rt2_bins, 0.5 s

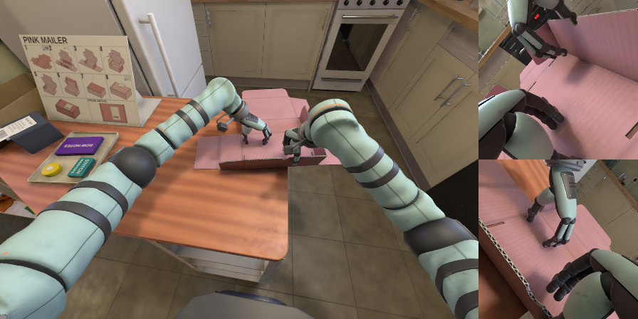R 557 -71 850, -7 -1 -100, 94 33 -7, 33, tips 12 5 104, 18 50 105, 4 50 105. L 632 35 815, 1 0 -100, -13 99 0, 48, tips 12 -9 105, 18 -69 106, 3 -70 105. Base. Head 9 38. Camera 200 12 1263, 61 12 -78, 14 -99 -4

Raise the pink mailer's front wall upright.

0 131 129 122 120 146 107 198 128 134 128 127 124 127 128 125 127 128 128 128 128 128 128 95 128 128 128 128 127 128 128 128 128 128 128 128 128 128
